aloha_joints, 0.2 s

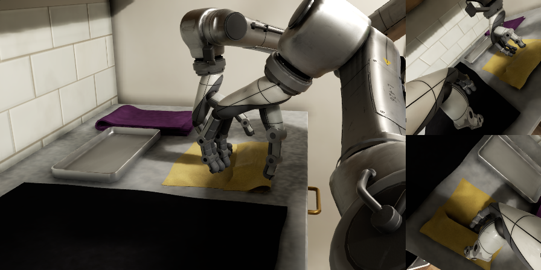R joints 38 34 -35 97 56 -111 47, 559 -220 57, -71 -2 -71, 71 1 -71, 46, tips 13 20 134, 25 82 136, 7 82 135, -11 82 131. L joints 38 27 -65 127 12 -96 68, 506 8 101, 0 0 -100, -97 25 0, 59, tips 12 -13 134, 25 -88 136, 7 -89 135, -11 -90 131. Torso joints 846. Base. Camera 414 616 354, 24 -92 -32, -97 -24 -2
[0.657, 0.471, -1.129, 2.210, 0.204, -1.683, 1.192, 0.57, 0.012, -0.013, 0.134, 0.025, -0.088, 0.136, 0.007, -0.089, 0.135, -0.011, -0.090, 0.131, 0.661, 0.588, -0.619, 1.691, 0.982, -1.934, 0.817, 0.44, 0.013, 0.020, 0.134, 0.025, 0.082, 0.136, 0.007, 0.082, 0.135, -0.011, 0.082, 0.131, 0.846, 0.000, 0.000, 0.000]

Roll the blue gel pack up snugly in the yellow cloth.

[0.658, 0.471, -1.129, 2.211, 0.205, -1.685, 1.192, 0.57, 0.012, -0.013, 0.134, 0.025, -0.088, 0.136, 0.007, -0.089, 0.135, -0.011, -0.090, 0.131, 0.628, 0.703, -0.684, 1.896, 0.942, -1.802, 0.925, 0.60, 0.012, 0.011, 0.134, 0.025, 0.092, 0.136, 0.007, 0.092, 0.135, -0.011, 0.092, 0.131, 0.845, 0.000, 0.000, 0.000]
